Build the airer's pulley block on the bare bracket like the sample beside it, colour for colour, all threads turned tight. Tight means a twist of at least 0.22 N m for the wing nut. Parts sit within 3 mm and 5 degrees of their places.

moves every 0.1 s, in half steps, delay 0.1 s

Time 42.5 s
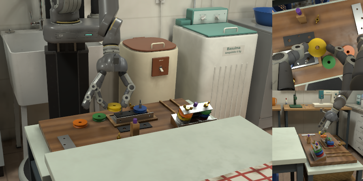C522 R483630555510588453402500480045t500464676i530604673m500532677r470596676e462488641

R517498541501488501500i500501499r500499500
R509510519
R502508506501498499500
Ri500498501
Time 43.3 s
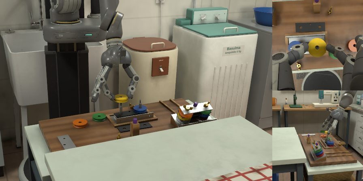C522 R487628565515588455405500470045t500464676i530601674m500532677r470594676e458484645

R503508497501498501500
R500520500
R497534500
R500550500
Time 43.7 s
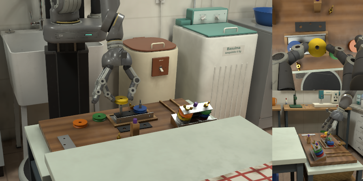C522 R488631565514589456405500469045t500464676i530601674m500532677r470594676e459485644

R500554500t500509498i500499500m500488497
R500542500t500501500i500499500m500499500
R500524500t500499500i500501500m500501500
Rt500497500m500502500
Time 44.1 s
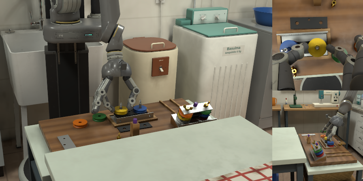C522 R488641565514589456405499469046t500464676i530599675m500533678r470594676e461491636

Rt500497500m500502500
Ri500499500
Ri500507495m500502500r500510495
R501494501i500516490m500502500r500519489
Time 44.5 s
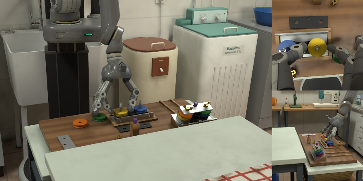C522 R487642565514589456405500469051t500461676i530601674m500535678r470594676e461492635

R500478500i500519487r500520488
R506462498500500503500t500508500i500517487m500493500r500522485
R517450493498500507500t500512500m500489500
R533460486499500511500t500512500m500489500
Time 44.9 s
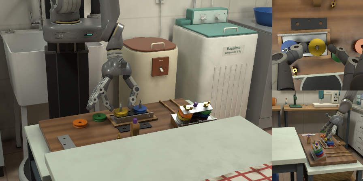C522 R488638564513589456405499469051t500462676i530619662m500536678r470617663e461490639

R547486480499500517500t500504499i500501499m500495499r500501499
R555508475497500518500t500502500i500501499m500499500r500500499e599554549
R560516474496500520500t500503499i500500499m500496499r500499500e588562537
R563518471496500522500t500509498i500495504m500488497r500498501
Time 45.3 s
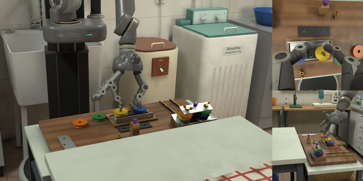C522 R497634561504589456406489468032t500471676i530624658m500526677r470623659e478495651

R571518469496498525500t500501500i500501500m500499500r500504496
R561516475496498522500t500505499i500498502m500493499r500504497
R541512483496500514500t500497501i500503498m500505502r500503497
R516506491r500505496
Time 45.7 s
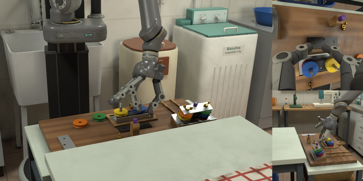C522 R511637554489588454409472468021t500476675i530623658m500520676r470619662e496512658

R503502497t500497501r500504496
hold
Rr500502498
R500502500
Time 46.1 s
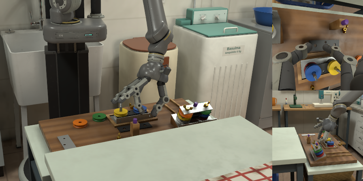C522 R513638553487587453410470469027t500474676i530625657m500524678r470623658e499516659

R501516499
R503534500
R501538501
R499530501
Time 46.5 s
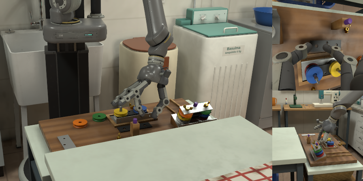C522 R513642553487587453410470469027t500473676i530625657m500524678r470624657e500518658

R488516495
R474506488
R464500484
R459500483
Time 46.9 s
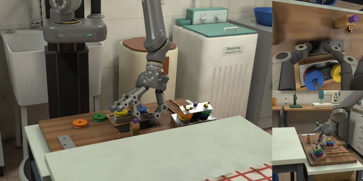C522 R511646552487587453410470469027t500474676i530625657m500524678r470624657e500520656

R459500480
R459500480
R460500482
R460500482
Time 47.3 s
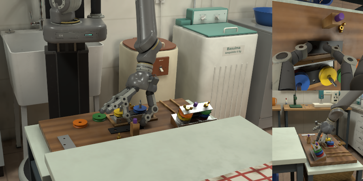C522 R502646548487587453410470469027t500474676i530625657m500524678r470624657e496518651

R461500483
R467498487
R481486490t500499501
R496472498
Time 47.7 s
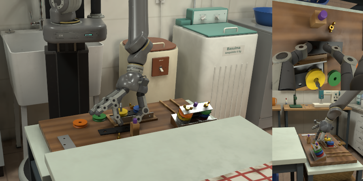C522 R494646544487587453410470469027t500473676i530625657m500524678r470624657e492515646

R501466501
R501468501t500501500
R501480501
hold
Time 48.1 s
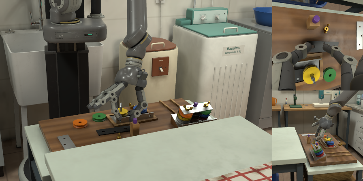C522 R493639544487587453410470469028t500473676i530625657m500524678r470624657e491511648

R501500499
hold
hold
hold
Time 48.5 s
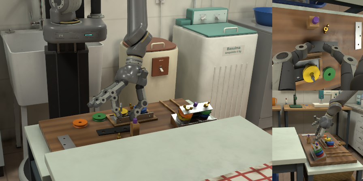C522 R493639544487587453410470469027t500473676i530625657m500524678r470624657e491511648

R497500500500494500500
R494500500501484499500
R490500498504474496500
R486500496506468495500
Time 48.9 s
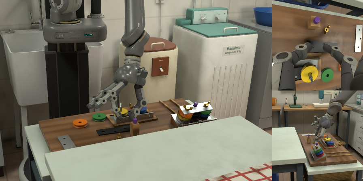C522 R493639544492588453413470461027t500473676i530625657m500524678r470624657e488509646

R486498493506466495500
R488498495507464493500
R488498495507464493500e399472437
R485500495507464493500e401482443
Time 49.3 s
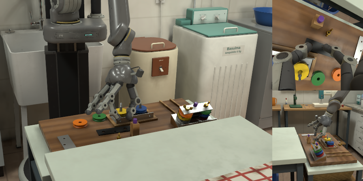C522 R490639543507590456425476438027t500473676i530625657m500524678r470624657e470500634

R488500495509462495500
R489498494507462496500
R485498492510460496500e404502452
R483500493513452497500e402514450
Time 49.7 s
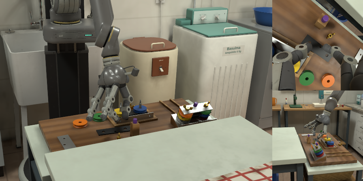C522 R488639542520592465446481418027t500473676i530625657m500524678r470624657e450498623

R484500491513446497500
R482500489514442498500
R481498488516438500500
R482500489514440501500
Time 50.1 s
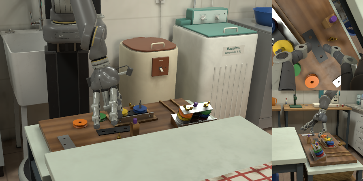C522 R484638540531594485485490402027t500473676i530625657m500524678r470624657e431502612

R484502491513446502500
R486502493511454504500
R490502495508464503500
R495500497505474503500
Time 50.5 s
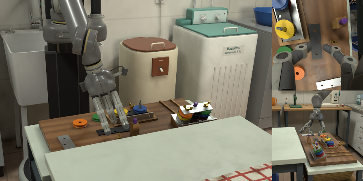C522 R481638539531595506524498403027t500473676i530625657m500524678r470624657e423512605

R496500498504484502500
hold
R500500500500498500500
hold
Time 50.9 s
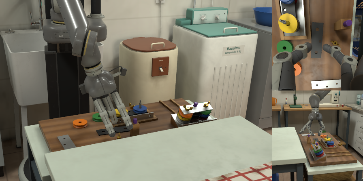C522 R480638539529595511534501406027t500473676i530625657m500524678r470624657e424516603

R500500500
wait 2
R500504500
R500514500
R500528500
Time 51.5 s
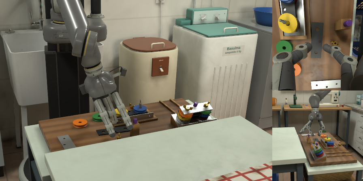C522 R480639538529595511534500406027t500473676i530625657m500524678r470624657e424516603

R500536500
R500536500t500506499m500496500
R500528500m500491500
R500520500t500506499m500496500
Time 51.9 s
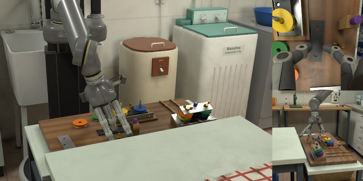C522 R480647539529595511534501406023t500476676i530625657m500522678r470624657e424520601

Rt500505500m500496500
Rt500504500m500496500
R501504501t500504500
Rt500504499i500499501m500493498r500498502
Rt500509496i500495504m500486494r500493506
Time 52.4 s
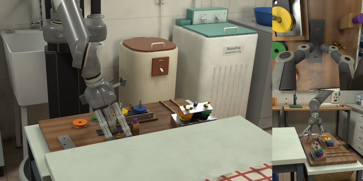C522 R480648538529595511534500406014t500480676i530625657m500518678r470624657e424521600

Rt500512495i500491508m500481492
R501500501r500492506
R501486501i500492506r500492506
R501464501500502500500t500510496i500492506m500484493r500492506
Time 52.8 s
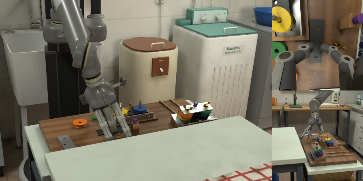C522 R480648538529595511534500406014t500480676i530618663m500517678r470617663e424521600

R500436500t500506498i500492506m500490496r500492505
R500424503500506500500t500505498i500492505m500492497r500492505
R504438507500520500500i500496502r500492505
R506458513500532500500r500492505
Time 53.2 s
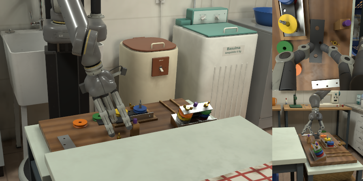C522 R480636539529595510532500405014t500480676i530608670m500517678r470607670e424513604

R508474515500538500500t500506498i500496502m500491496r500492504
R510482518500542500500t500507497i500494503m500489495r500495502
R511488522500550500500t500508497i500493503m500487495r500497501
R513490523500558500500t500510496i500495503m500485494r500497501
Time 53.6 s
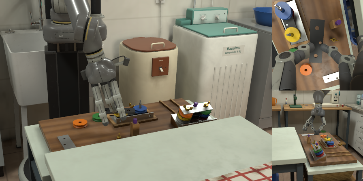C522 R482629542531595501504500400014t500480676i530603673m500517678r470598675e425503611

R514494525500564500500t500511496i500495502m500483493
R515498526500566500500t500512495i500495502m500481492
R515500526500566500500i500497501
R515498526500564500500
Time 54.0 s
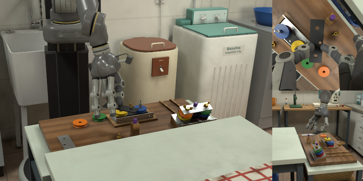C522 R485628547528595487457500410014t500480676i530596676m500517678r470595676e434494620

R516498524501562501500
R516500524501560501500
R516502524499560501500
R514502522499558501500
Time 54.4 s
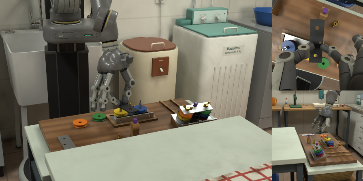C522 R488628552519595476420501441014t500480676i530595676m500517678r470595676e449490631

R516500521501558501500e578506551
R516500521501558501500e579512553
R514502522500558503500e583520557
R516500524499562501500
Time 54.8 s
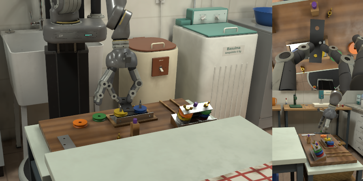C522 R491628557507595471402501482014t500480676i530595676m500517678r470595676e466490642

R517500522499566501500
R519500521500566503500
R518502524500566503500
R517502522499566501500
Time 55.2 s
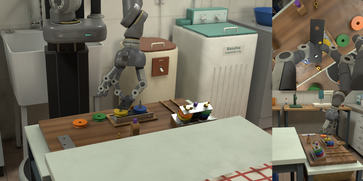C522 R494628562491595471405501531014t500480676i530595676m500517678r470595676e483498655

R516500521500564500500
R516500521500562500500
R513502518501556501500
R510502515501546501500
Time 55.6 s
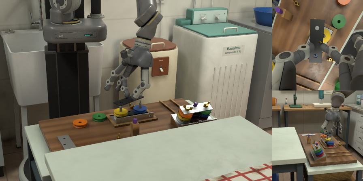C522 R498628567478595478431501573014t500480676i530595676m500517678r470595676e496509663

R506502510500536500500
R504500507500526500500
R504500507500516500500
hold
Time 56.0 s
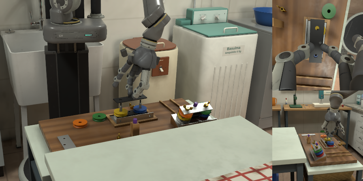C522 R499628570473595486456500590014t500480676i530595676m500517678r470595676e500515665

Rt500509496i500499500m500486494r500499501
Rt500505498m500492497r500498501
Rr500499500
Ri500501500
R501502501r500501500
R501508501500498497500
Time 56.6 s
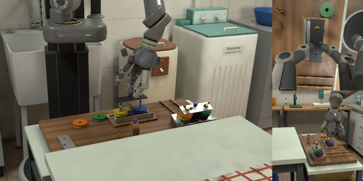C522 R500628570472595487458501591014t500480676i530594676m500517678r470594676e500516665

R499516501
R497524500
R500536500
R500540500i500502499m500493497r500502499
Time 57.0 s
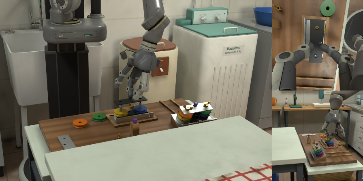C522 R499631570473595487457501590014t500480676i530595676m500517678r470595676e501517664

R499532501t500502499i500512494m500497498r500512494
R500520500t500497500i500520488m500503500r500521487
R500508500t500495500i500525483m500506500r500522486
R500502500i500517488m500506501r500518487
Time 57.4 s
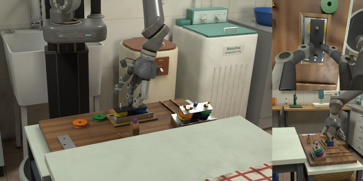C522 R500638570473595487457501590015t500479676i530606671m500517677r470606671e502521663

Ri500511492r500511491
hold
R497494500t500493500m500507500
R496480498499498501500t500485500i500501499m500515500
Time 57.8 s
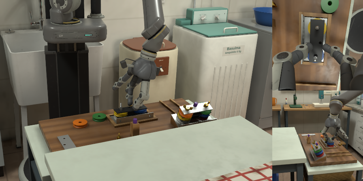C522 R500639570474595486457501590025t500475676i530624658m500523678r470623658e502521662

R489474496499490501500t500483500m500517500
R475482493498478504500t500487500
R460494485495468507500
R446498478494458508500e478464496
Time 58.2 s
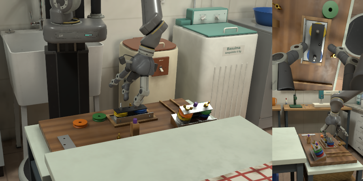C522 R497635569473595483450501586056t500460676i530623658m500539678r470624657e501517664

R435496478494450508500
R428496476492444509500
R426496474490442509500
R425496473488442508500
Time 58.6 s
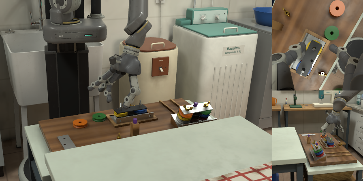C522 R483634564476592469421501562061t500457676i530623658m500541678r470624657e494508661

R428496476488446505500
R439498479489454502500
R449498481491462502500
R452498481491464502500
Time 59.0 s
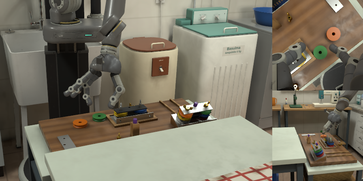C522 R468634558489588454403501524061t500457676i530623658m500541678r470624657e477495651

R453498483492466499500
R454496484493468498500e408476450
R456498483493466498500e416484454
R460508485493466498500e417494451
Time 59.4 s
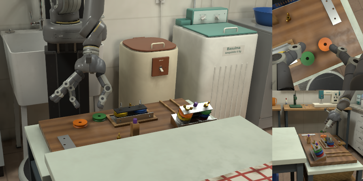C522 R458633554501585447400500498061t500457676i530623658m500541678r470624657e458488639

R461518486494472500500e424506450
R474528491496484498500e456516459
R490530498499492499500e486520469
R499520501
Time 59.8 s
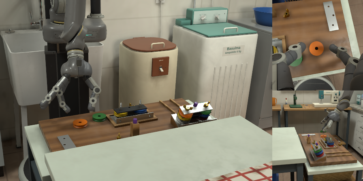C522 R451636551513582444403500477061t500457676i530623658m500541678r470624657e444489629

hold
hold
hold
hold
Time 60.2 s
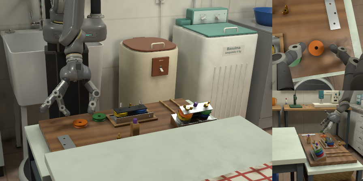C522 R450639551514582444403500476061t500457676i530623658m500541678r470624657e444491627

R500502500
R500512500
R503526500
R503536500
R500538500t500504500m500495500
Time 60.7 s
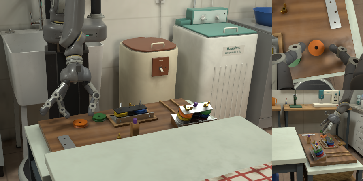C522 R451642551514582445403500476061t500457676i530623658m500541678r470624657e445493625

R500530500t500512500m500488500
R500520500t500504500i500501499m500494499r500499501
Rt500502500m500498500r500501500
R499504501t500503500m500494499r500500501
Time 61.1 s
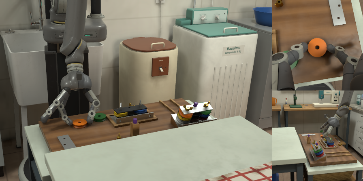C522 R451648551514582444403500476048t500463676i530623659m500534678r470624657e447498621

Rt500509498i500499501m500485496r500494505
Rt500514497i500495504m500478494r500493506
Rt500515496i500491507m500478493r500491508
Rt500516496i500491507r500493505
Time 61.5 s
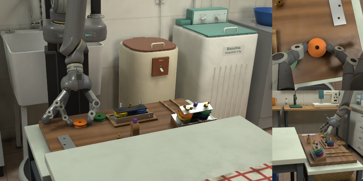C522 R451648551514582444403500476045t500463676i530621661m500532678r470618662e447498620

R501502501i500492506m500479494r500492506
R501490501i500492505
R505474503i500494504r500492506
R529460512i500495503
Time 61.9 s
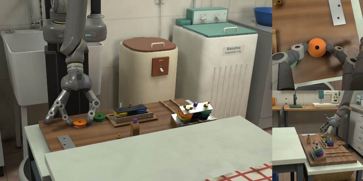C522 R451647551513582445403499476044t500464676i530610669m500532678r470614666e447497621

R554454522501498499500i500494503e525466550
R576450529500496500500e536464562
R589446534500494500500i500496502e537464569
R590444535500494500500i500495502
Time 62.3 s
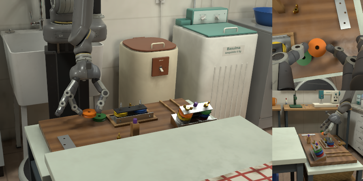C522 R462638555515582445403500474044t500464676i530602673m500532678r470608670e451490632

R589446534500496500500
R583458531500496500500i500495502
R575474527500496500500
R544500517
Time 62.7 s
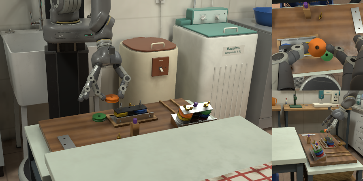C522 R481626563517582445404500471044t500464676i530597675m500532678r470608670e459483647

R515520505
R503520500
hold
hold
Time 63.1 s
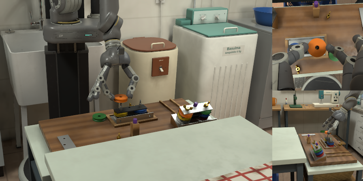C522 R487628565517582446405500470044t500464676i530596676m500532678r470608670e464485649

hold
R499504499
R500506500500498500500
R500512500
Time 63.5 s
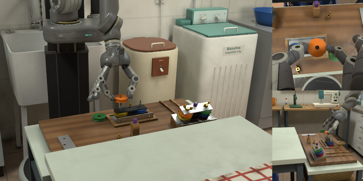C522 R487629565517582446405500470044t500464676i530596676m500532678r470608670e464485649

R500520500
R500530500
R500534500t500511497m500483495
R500530500t500504499m500494499
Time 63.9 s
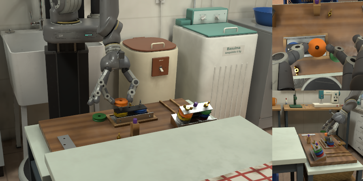C522 R487633565518582446405500469044t500464676i530596676m500532678r470608670e465488646

R500522500t500499500m500501500
Rt500498500m500502500
R500502500t500497500m500503500
Rt500497500
